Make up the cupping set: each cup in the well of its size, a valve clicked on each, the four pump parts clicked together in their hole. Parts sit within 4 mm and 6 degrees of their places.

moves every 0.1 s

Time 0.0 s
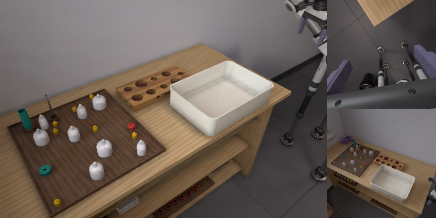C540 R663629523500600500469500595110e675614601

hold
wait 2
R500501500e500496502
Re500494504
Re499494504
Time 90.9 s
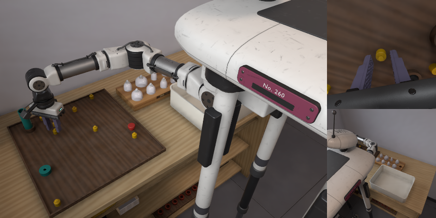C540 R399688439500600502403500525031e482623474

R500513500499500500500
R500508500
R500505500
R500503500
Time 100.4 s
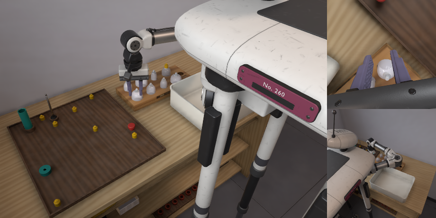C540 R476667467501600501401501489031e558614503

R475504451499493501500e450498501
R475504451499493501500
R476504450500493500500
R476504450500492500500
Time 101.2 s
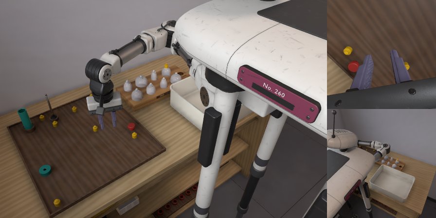C540 R455671424500600501405501468031e510613495

R476504450500493500500
R476504450499493500500e452501468
R476504451499493501500e456499465
R476504451500493501500e459500463
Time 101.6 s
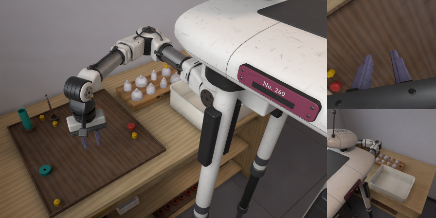C540 R444672402500600501409501458031e488613480

R476503450500492501500e460502458
R476503450500492500500e464502457
R476504451500493500500e468503456
R476506451499493501500e472506456
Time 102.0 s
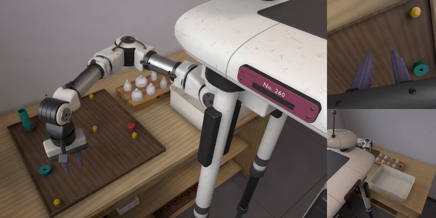C540 R434674381501600502415501448031e472614461

R477508453499493501500e476505456
R480514461500494501500
R484519471500495501500
R491518484499496501500
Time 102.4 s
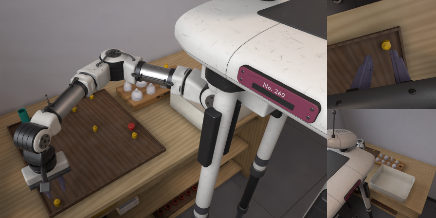C540 R425680363500600502420501440031e463617444

R496515494
R499508500
R500503500500500500500
hold
hold
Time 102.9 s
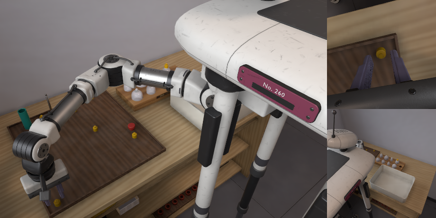C540 R424684361500600501421500439031e463620442

R500507501
R500515502
R500516501
R500513500e500502500
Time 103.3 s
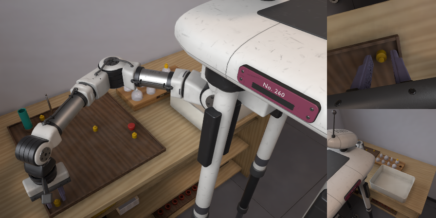C540 R424689362500600501421500439031e463623443

R500509500e500500500
R500505500
hold
R500500500500500500477
hold
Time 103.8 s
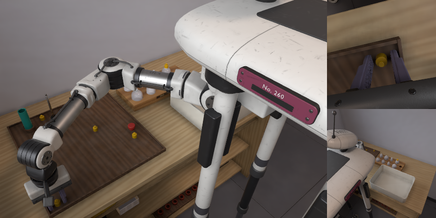C540 R424692362499600501421500439031e463623443

hold
hold
hold
hold
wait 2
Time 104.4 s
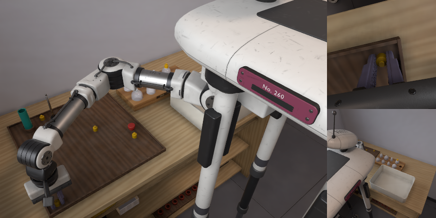C540 R424692362500600501421500439018e463623443

R501490502
R504480506
R511473518
R519471531e514481531
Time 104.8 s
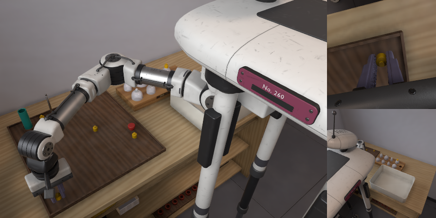C540 R427684365499600501421500439018e465620447

R524476540500501499500
R527483544
R528488546500501499500e529493545
R529492548501502499500e533494545
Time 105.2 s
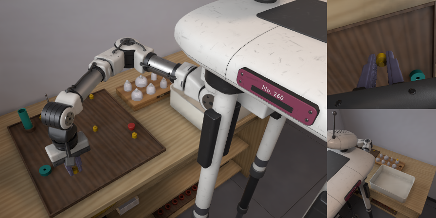C540 R438676384499600501420500440018e475615466

R529494548e537496544
R529495548e541496542
R529495548500501499500e545497540
R530495547e548498537
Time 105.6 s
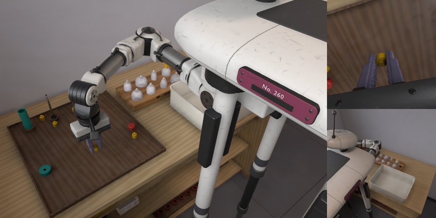C540 R450673405500600501419500441018e493613484

R529495547500501500500e552499534
R529495548e555498529
R529494548500501499500
R529494548
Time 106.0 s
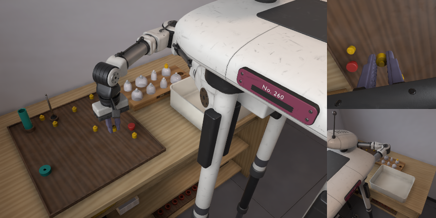C540 R463671425500600500418500442018e517613498

R529495548501501499500
R529495547501502500500e563501512
R528494547e564500507
R528494547500501500500e564502502
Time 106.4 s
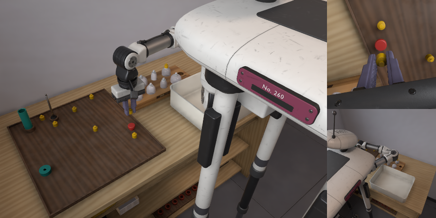C540 R476668446500600501417500444018e545614503

R528495547500501499500e561504498
R529494548e557505493
R529494548500501500500e556505489
R529494547500502500500e550504486
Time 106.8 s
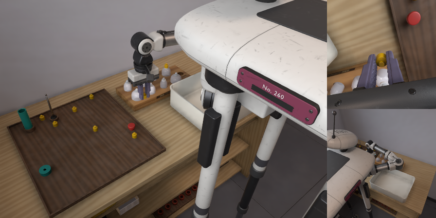C540 R488666467500600500416500445018e571617501

R528494547e543503485
R528494547e539503484
R529494547501501500500e535505484
R529494547e531493483
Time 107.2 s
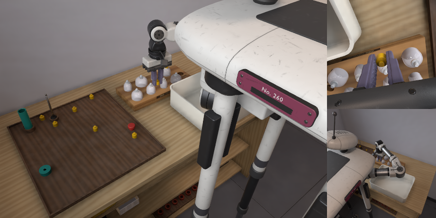C540 R501663487500600500415500447018e590619494

R528495547501501499500e528481483
R528495547501502499500e522486485
R528496548e518498488
R528499546500501500500e514505491
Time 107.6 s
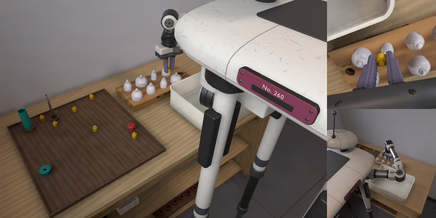C540 R513661508501600500414501448018e600614487

R523508538e509506494
R517516529501501500500
R509518516
R502515505
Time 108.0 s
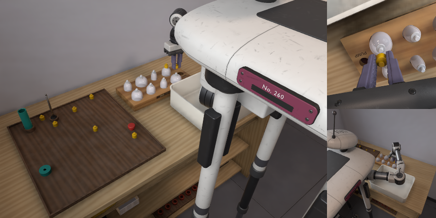C540 R521666521501600500414501449018e603618485

R500509500
hold
hold
hold
R500504500
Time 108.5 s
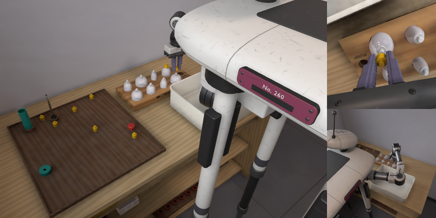C540 R521668521501600501414501449018e603619485

R501508499
R501510499
R500509500
R500508500
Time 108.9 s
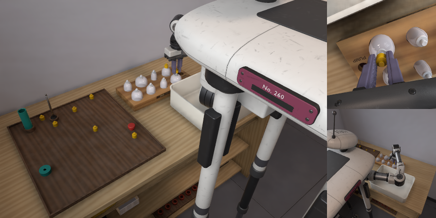C540 R521672521501600500414501449018e604622485

R500507500
R500508500
R500510500e500502500
R500512500e501502501
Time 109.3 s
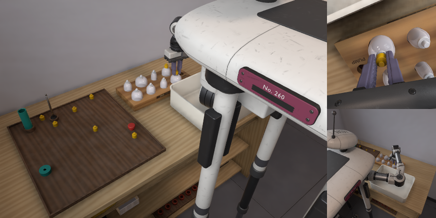C540 R521674521501600501414501449018e604622485

R500513500
hold
hold
R500505500
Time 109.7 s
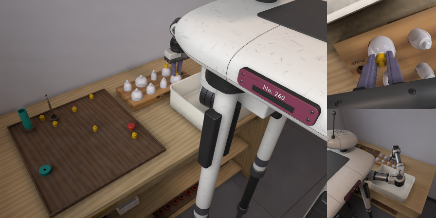C540 R521675521501600501414501449018e604622485

R500500500
R500496500
R500493500
hold
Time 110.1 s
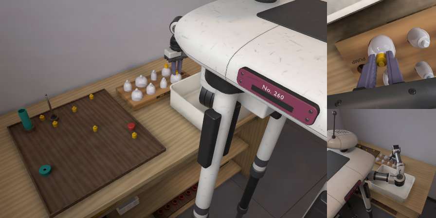C540 R521673521501600501414501449018e604622485

hold
hold
R500503499
R500506499
R500505500
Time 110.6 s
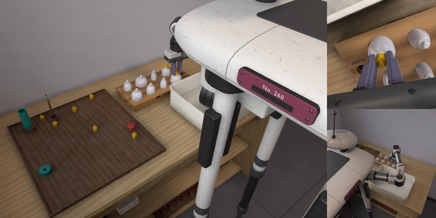C540 R521674520501600501414501449018e604622485

R500503500500500500510
hold
hold
hold
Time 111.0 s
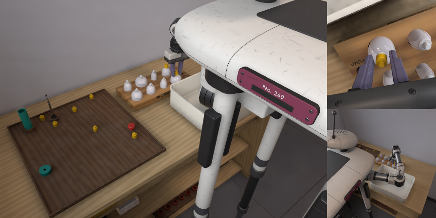C540 R521675520501600501414501449028e604623485

R500498501
R500489500e498492501
R498479499500501500500
R489470495500504500500
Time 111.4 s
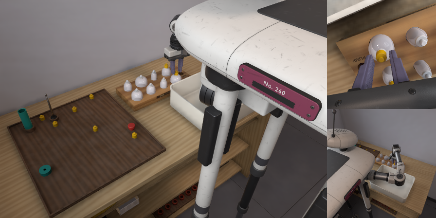C540 R521670520501600501414501450028e603620485

R478468491499508500500e485479510
R465476485499511500500
R455488480500513500503
R449498478500513500500
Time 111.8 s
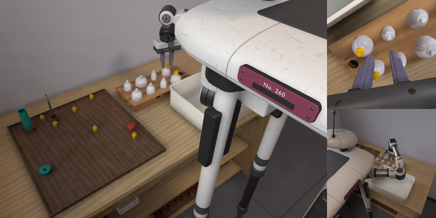C540 R507660514501600500407501464028e593613492

R448504478500513500500e458493520
R449507478500513500500
R450508478500513500500
R449509478500513501500
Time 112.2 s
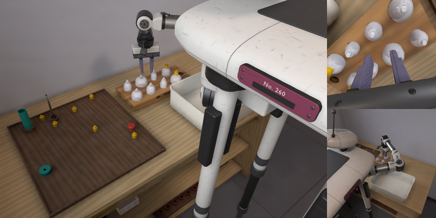C540 R485663505501600500401501483031e574612500

R449509478500512501500e452498510
R450509478500512500500
R450508478500513500500
R449508478500513501500
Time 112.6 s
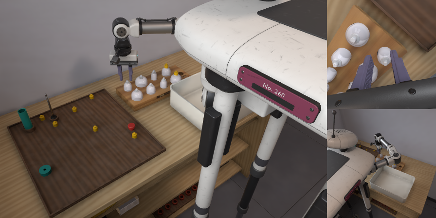C540 R462667495501600500400501502031e551612503

R449508478500513501500e448500498
R449508478500513500500e448500495
R450509479500512500500e449502492
R450509479501512501500e450505489
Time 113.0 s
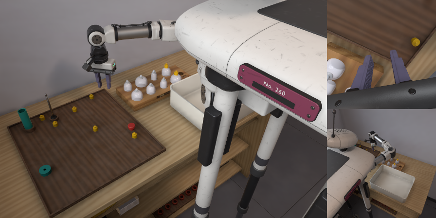C540 R440670486502600500402501521031e528612501

R450509478501513501500e450504485
R449510478500513501500e449504481
R451513480500512501500
R460518483500511501500
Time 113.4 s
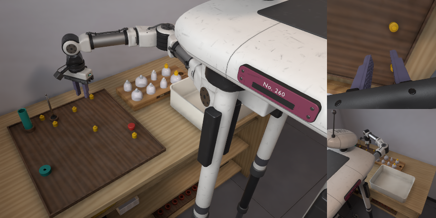C540 R418675476501600501408501540031e506615493

R470522488500509501500
R483520493500506500500
R494515498501504500500
R499508500
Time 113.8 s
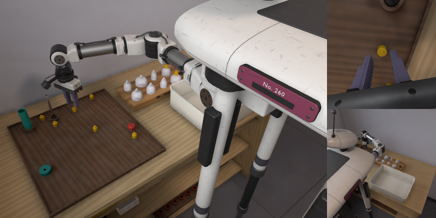C540 R410683473502600501413501549031e498620488

R500503500500500501500
hold
hold
R500507501
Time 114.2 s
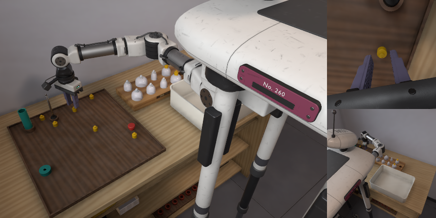C540 R410684473501600501413500549031e498621489

R500515501e500504500
R500516500
R500513500
R500509500
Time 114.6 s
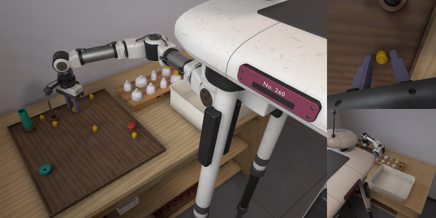C540 R410690473501600501413500549031e498623488

R499505500
hold
hold
R500500500500500500478
hold
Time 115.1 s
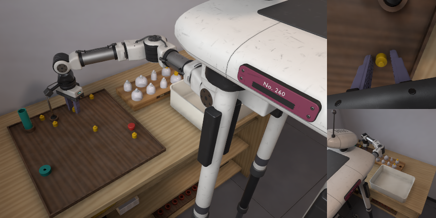C540 R410692473501600501413500549031e498624488

hold
hold
hold
hold
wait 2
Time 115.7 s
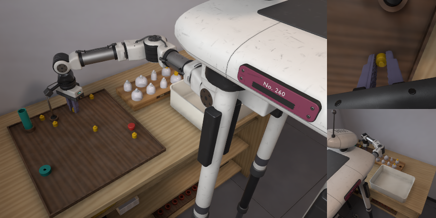C540 R410692473501600501413500549017e498624488

R502490501
R506479504
R517471511
R529469518e530482517
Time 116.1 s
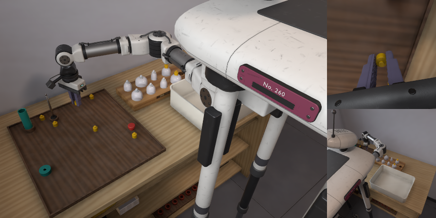C540 R415682476500600501413500549017e502620491

R538472524e537481519
R543478526e544486519
R545485528e546491517
R546486529e546491514
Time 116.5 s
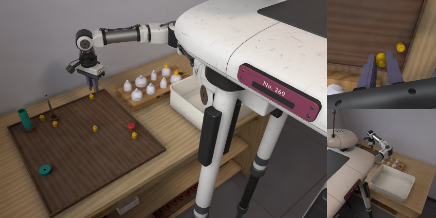C540 R433673488500600501413500549017e520614499

R547489529e548496512
R547490529e548497509
R546490529e546493505
R546490529e545495503
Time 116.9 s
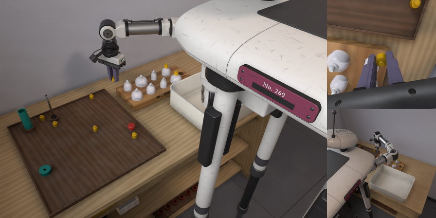C540 R454668500500600501413500549017e541611503

R546489529e546495500
R546489529e544496498
R547490529e543496495
R546490529e542495493
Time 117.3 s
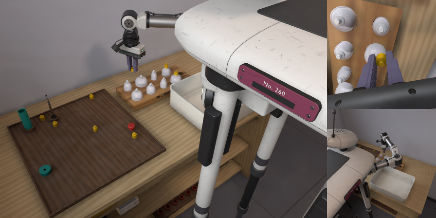C540 R474664513500600501413500549017e561610502

R546492529e539499492
R545494528e536500491
R538504524e529504492
R529513519e521508494
